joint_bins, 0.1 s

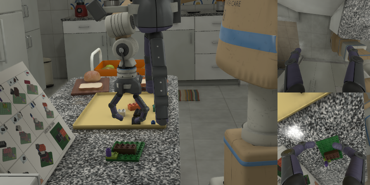R joints 82 27 -105 98 -72 -11 16, 363 -208 66, 1 0 -100, -83 56 -1, 43, tips 0 -30 130, 0 30 131. L joints 142 -11 124 113 49 38 -101, 334 425 324, 0 0 -100, 0 -100 0, 126, tips 0 75 146, 0 -74 147. Torso joints 530. Base. Camera 383 944 473, -5 -96 -26, -100 6 -4

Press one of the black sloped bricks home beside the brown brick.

127 132 128 130 128 127 153 87 128 128 128 128 128 128 128 128 128 128 128 128 128 255 128 128 128 128 128 128 128 128 128 128
